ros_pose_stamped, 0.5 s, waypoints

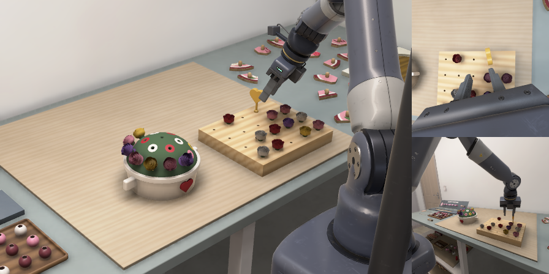R 565 -259 121, 41 15 -90, 30 -95 -2, 40. Base. Camera -461 935 881, 63 -60 -50, -68 -74 3
pose: {position: {x: 0.5648, y: -0.2594, z: 0.1211}, orientation: {x: -0.964, y: -0.144, z: -0.218, w: 0.044}}
gripper: {position: 0.0401}
base: {forward: 0.0000, left: 0.0000, turn_left: 0.000}

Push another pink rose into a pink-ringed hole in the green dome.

pose: {position: {x: 0.5591, y: -0.2764, z: 0.0625}, orientation: {x: -0.955, y: -0.146, z: -0.254, w: 0.038}}
base: {forward: 0.0000, left: -0.0002, turn_left: 0.000}
